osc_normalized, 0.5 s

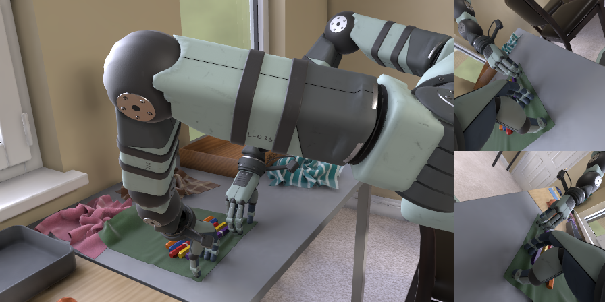R 481 -49 754, 2 4 -100, -3 100 4, 41, tips 12 12 105, 20 66 105, 5 65 105, -9 34 55. L 463 118 754, 0 -4 -100, -15 99 -4, 40, tips 12 -13 105, 18 -65 105, 3 -66 105, -11 -66 102. Base. Camera 13 657 1223, 55 -77 -33, -82 -57 -4

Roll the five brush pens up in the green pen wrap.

[0.001, 0.002, -0.004, 0.000, 0.000, 0.000, 0.08, -0.002, 0.017, -0.004, 0.000, -0.009, 0.000, 0.000, -0.007, 0.002, 0.000, 0.000, 0.000, 0.002, 0.002, -0.008, 0.003, -0.006, 0.000, 0.10, 0.001, -0.021, -0.001, 0.000, 0.007, 0.000, 0.000, 0.000, 0.000, 0.000, 0.025, 0.000, 0.000, 0.000, 0.000]
